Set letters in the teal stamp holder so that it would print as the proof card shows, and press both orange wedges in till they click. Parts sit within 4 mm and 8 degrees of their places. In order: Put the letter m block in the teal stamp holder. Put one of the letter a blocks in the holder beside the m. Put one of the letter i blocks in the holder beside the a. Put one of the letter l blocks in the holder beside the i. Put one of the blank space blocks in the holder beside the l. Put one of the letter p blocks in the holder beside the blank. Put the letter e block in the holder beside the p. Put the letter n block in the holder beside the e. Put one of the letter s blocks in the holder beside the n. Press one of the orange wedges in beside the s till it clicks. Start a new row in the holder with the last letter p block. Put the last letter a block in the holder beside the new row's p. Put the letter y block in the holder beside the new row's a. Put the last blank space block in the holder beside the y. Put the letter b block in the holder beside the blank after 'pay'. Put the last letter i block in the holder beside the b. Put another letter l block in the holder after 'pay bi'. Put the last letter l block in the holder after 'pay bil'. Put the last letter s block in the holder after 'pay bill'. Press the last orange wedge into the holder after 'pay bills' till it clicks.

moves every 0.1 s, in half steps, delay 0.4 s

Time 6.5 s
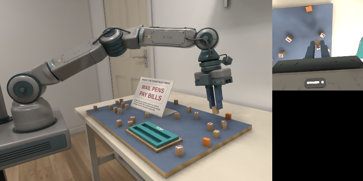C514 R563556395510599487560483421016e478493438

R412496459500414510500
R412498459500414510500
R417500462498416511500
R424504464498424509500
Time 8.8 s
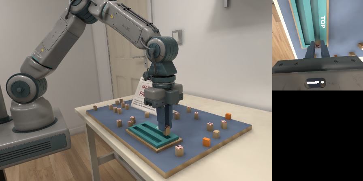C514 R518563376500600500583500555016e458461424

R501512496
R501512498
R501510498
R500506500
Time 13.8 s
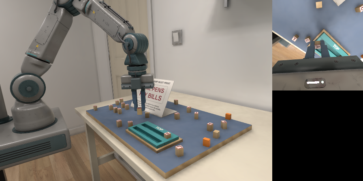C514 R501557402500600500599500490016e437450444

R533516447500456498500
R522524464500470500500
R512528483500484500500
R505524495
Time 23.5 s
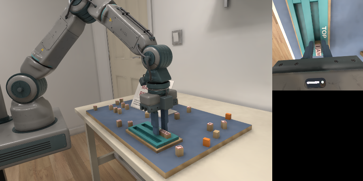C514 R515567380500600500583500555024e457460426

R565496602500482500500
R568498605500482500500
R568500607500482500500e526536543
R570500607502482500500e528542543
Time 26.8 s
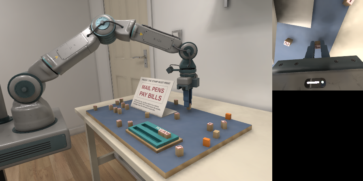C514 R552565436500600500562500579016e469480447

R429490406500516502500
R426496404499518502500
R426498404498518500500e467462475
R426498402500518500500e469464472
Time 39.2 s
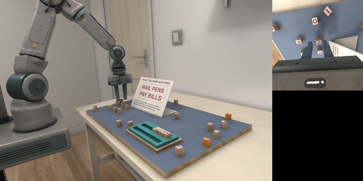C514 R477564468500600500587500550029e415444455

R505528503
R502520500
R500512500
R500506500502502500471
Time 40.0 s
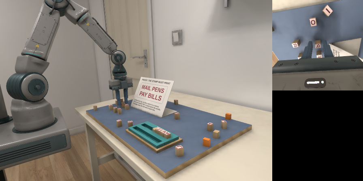C514 R478569468500600500587500550029e418446458

R500482500
R500464498
R504450489
R510448473
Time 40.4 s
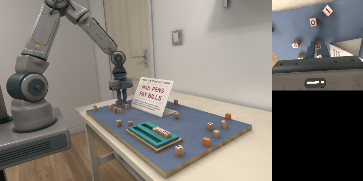C514 R478570468500600500587500550016e418446458

R526456443
R535470414500498500500
R544484391
R547494384500496500500
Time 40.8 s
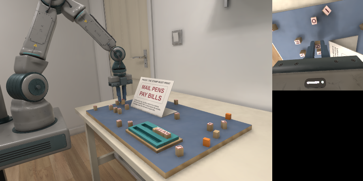C514 R478563467500600500587500550016e415444454

R549498382e542510488
R549500382498498500500
R548500380498498500500
R548500380500496500500
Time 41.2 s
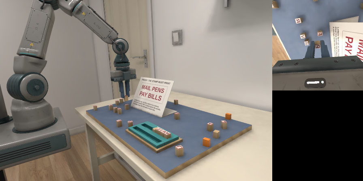C514 R484556451500600501586499551016e416442447

R548498380
R547500382500498498500
R544502391500498498500
R539508403
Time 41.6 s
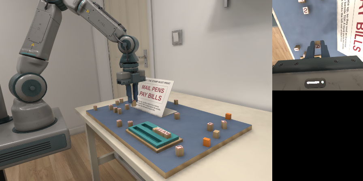C514 R494556427499600500585500552016e426444443

R531516423498498499500
R522526446
R512528473
R504526491500500500500
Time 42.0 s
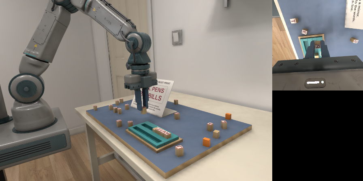C514 R503556403500600501584500554016e439449437

R500518500
hold
R500502500
hold
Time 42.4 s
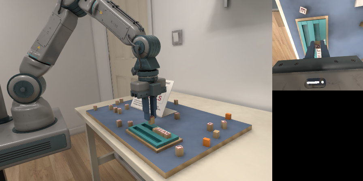C514 R508561390500600500584500555016e447454432

hold
R500502500
R500506498
R501510498
R501510498
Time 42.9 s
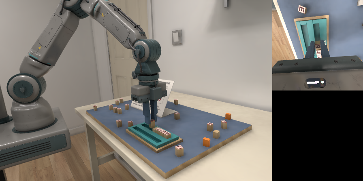C514 R508563390500600500584500555016e449454432

R501510498
R501510496
R503510495
R503510495
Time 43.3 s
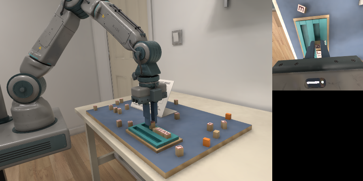C514 R509565390500600500584500555016e450455432

R501510498
R500508500
R500504500500500500510
R500502500500500500508
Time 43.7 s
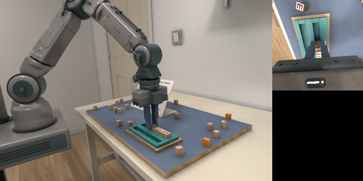C514 R509567389500600500584500555016e451456431

hold
hold
hold
hold
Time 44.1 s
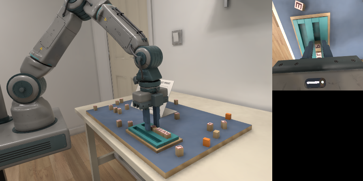C514 R509568389500600500584500555026e452457431

R498484500
R497468503500500500503
R484462512500510500500
R469466524500520500500
R445476539500534500500
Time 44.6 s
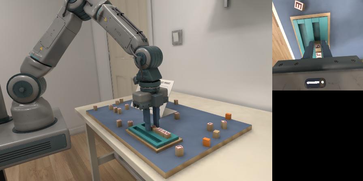C514 R509568389500600500584500555024e452457431

R431488549500544500500
R431500549500544500500
R442510542500538502500
R461516527500524502500e480494521
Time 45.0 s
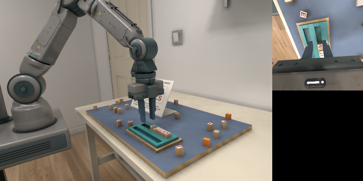C514 R505561393500600500588500547027e446453433

R479520515500512502500
R491514506500506500500
R496506501500502500500
R500500500
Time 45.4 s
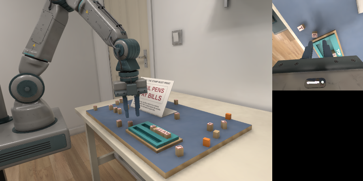C514 R492561402500600500598500519027e435447438

hold
hold
hold
R500514500
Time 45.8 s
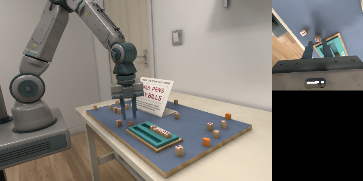C514 R490564403500600500599500516027e434447440

R498528500
R498530500
R500522500
R500512500
R500506500500500500473
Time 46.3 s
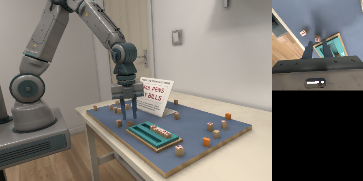C514 R490565403500600500599500516027e435447440

hold
hold
hold
R500498500
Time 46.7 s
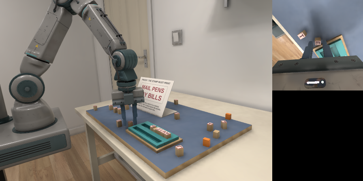C514 R490569403500600500599500516027e438449440

R500482500
R500466500
R500458498500490500500
R503460497500478500500
R509466496500454500500
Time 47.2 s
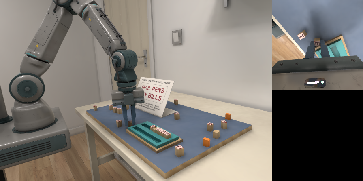C514 R490569403500600500599500516016e438449440

R511472493500432500500
R512480491500416500500
R516484490500408500500
R516488490500404500500
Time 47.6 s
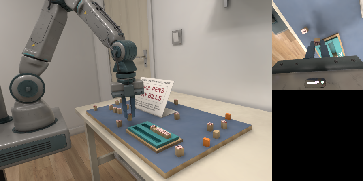C514 R490561403500600500596500526016e433446439

R516490490500402498500
R514492491500402498500
R517494492500402500500
R517494492500402500500
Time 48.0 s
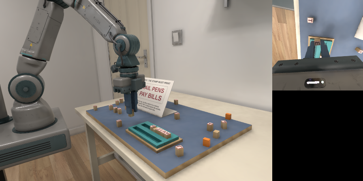C514 R493557401500600500564500577016e431444433

R516496490500402500500
R516496490500404498500
R516498490500404498500
R516498490500402498500
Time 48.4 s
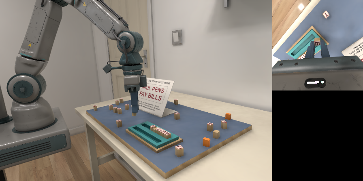C514 R496556399500600500499500600016e432444428

R516498490500402500500
R516498490500402500500
R516500490500402498500
R514502491500402498500e509504486
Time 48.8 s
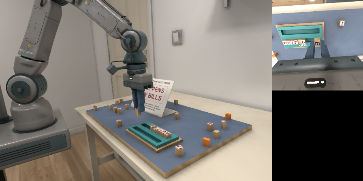C514 R500555397500600500435500576016e433444423

R515502492500404498500
R515504494500412500500
R512508491500424500500
R511512493500440500500
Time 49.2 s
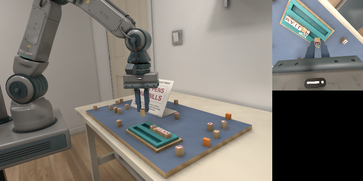C514 R503555395500600500401500516016e435445419

R507516496500456498500
R503520497500476498500
R500522498
R500516500
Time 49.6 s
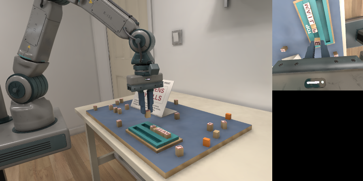C514 R506556394500600500410500457016e437446415

R500508502
R500502500500500500500
hold
hold
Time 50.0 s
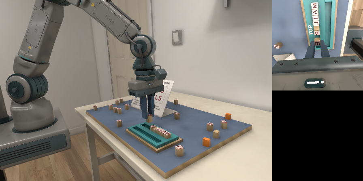C514 R507560393500600500417500444016e439448413

hold
R500502500
R500506502
R500510502
R500512502500502500500
R500512500
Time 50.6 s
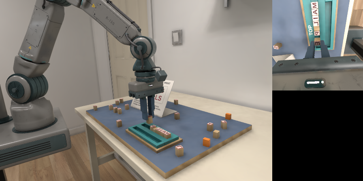C514 R507561393500600500417500444016e440448413

R500512498
R501512498
R501512498
R501510498
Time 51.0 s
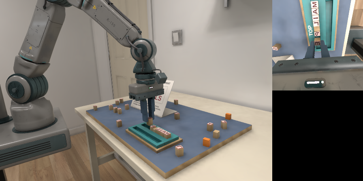C514 R507563394500600500417500445016e441449413

R501510498
R503510497
R503510497
R501510498
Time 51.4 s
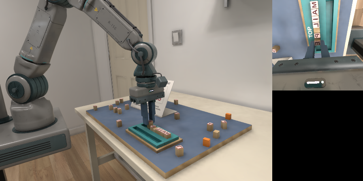C514 R507565393500600500417500445016e442450413

R500508500
R500506500500500500510
R500502500500500500508
hold
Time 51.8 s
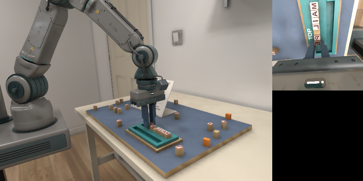C514 R507567393500600500417500445016e444451412

hold
hold
hold
R500482500
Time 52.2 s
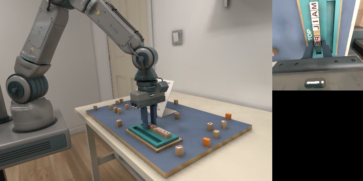C514 R507569393500600500417500445024e444451412

R500462500500500500505
R500436502500502500500
R501416506
R503404522500508500500
R508404543500518502500
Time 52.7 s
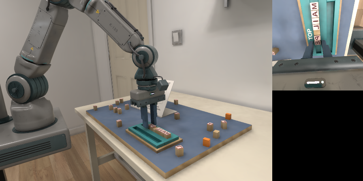C514 R507566393500600500417500445026e444451412

R514422571500528502500
R521444592500536502500
R523466608500542500500
R525480615500546500500
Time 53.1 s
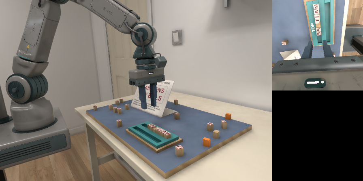C514 R508549395501600500414501449029e436446414

R525488617500548500500
R525490617500548502500
R525488615500546502500
R525488615502546500500
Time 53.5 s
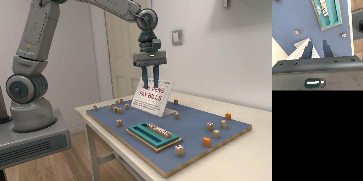C514 R512538415500600500404500473029e432444421

R525488615502548500500
R525488617500548500500
R525488617500548500500e525528562
R525490615500548500500
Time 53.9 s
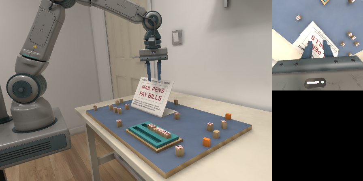C514 R518535439500600500400500507029e435446430

R523502610502544500500
R521518600502540500500
R517546580500532502500
R512566559500524500500
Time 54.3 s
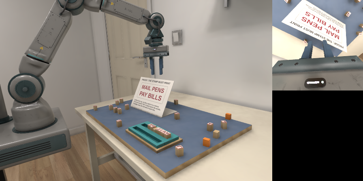C514 R523533463500600500408500540029e440450441

R510576533500514500500
R503570514502508500500
R501554504
R500536502
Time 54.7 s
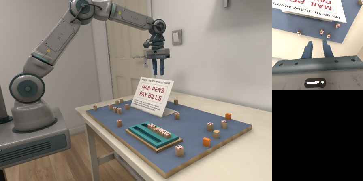C514 R527539482499600500422500563029e446458452

R500516500
hold
R500500500
R500500500
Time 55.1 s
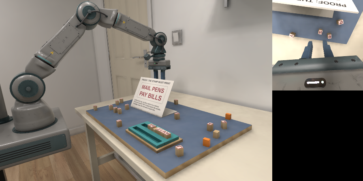C514 R528552485500600500425500567029e450463457

R500500500500498500500
R498502500500488500500
R496502501500474502500
R494506501503454503500
R492510502503436503500
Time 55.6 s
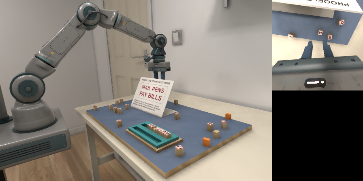C514 R528553485500600500425500566029e450464457

R488514501503422505500
R488514501501414506500
R488516501501414506500
R488516503499418506500
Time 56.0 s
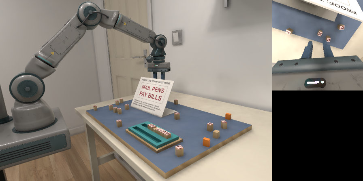C514 R527554486498600501412498547029e451464455

R490518500499430506500
R494520499499444504500
R494524499499462502500
R496522501499478502500
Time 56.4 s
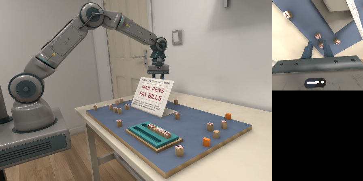C514 R525558486493600499401493489029e454465452

R498514500500490500500
hold
hold
hold
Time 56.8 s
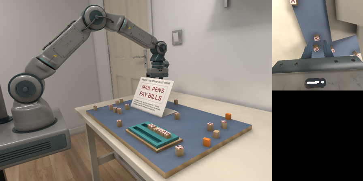C514 R523562486491599495412490454029e457468451

R500516500
R500532502500502500500
R500534502
R500524500
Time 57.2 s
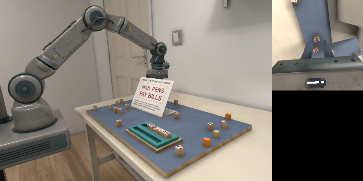C514 R523563486491599495413490452029e458468451

R500510500
R500506500500500500471
hold
hold
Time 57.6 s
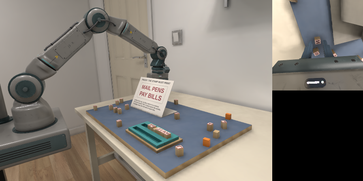C514 R523569486491599495413490453029e459470452

hold
R498498500
R498484500
R500462498
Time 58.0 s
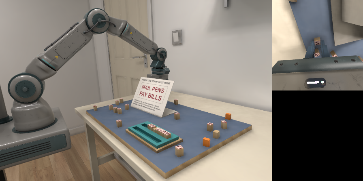C514 R523570486491599495413490453016e460471452

R504432491e480476494
R508410480
R513400458
R518398436500498500500
R523404421501498498500
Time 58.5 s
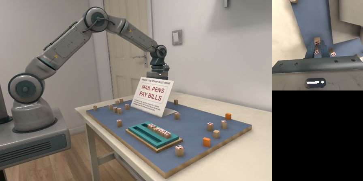C514 R523564486491599495413490453016e458469452

R523412413501498498500
R516430400501496498500
R505448388501496498500
R487476382501496496500
